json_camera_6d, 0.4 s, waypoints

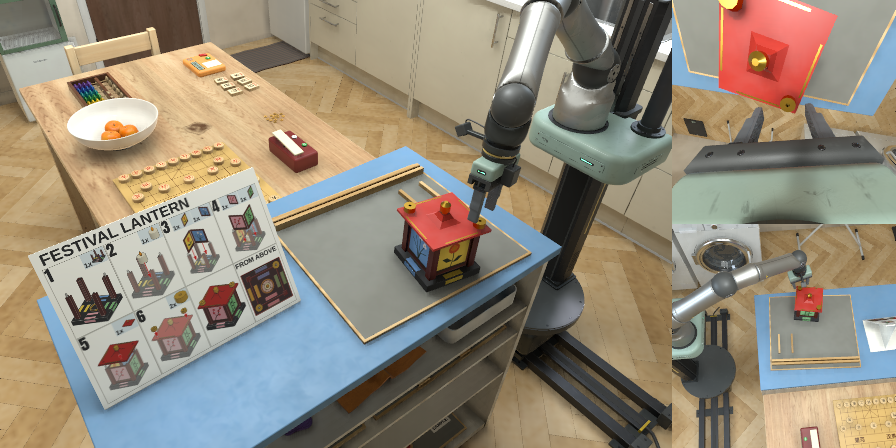R 297 -29 1073, -9 82 56, 67 -37 64, 60. Base. Camera 858, 1 -76 -65
{"arm": {"position": [0.297, -0.029, 1.073], "rotation": [-0.739, -0.433, 0.515, 0.668, -0.372, 0.645], "gripper": 0.060}, "base": [0.000, 0.000, 0.000]}

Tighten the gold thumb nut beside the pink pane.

{"arm": {"position": [0.305, -0.070, 1.051], "rotation": [-0.916, -0.323, 0.236, 0.341, -0.322, 0.883], "gripper": 0.060}, "base": [0.000, 0.000, 0.000]}
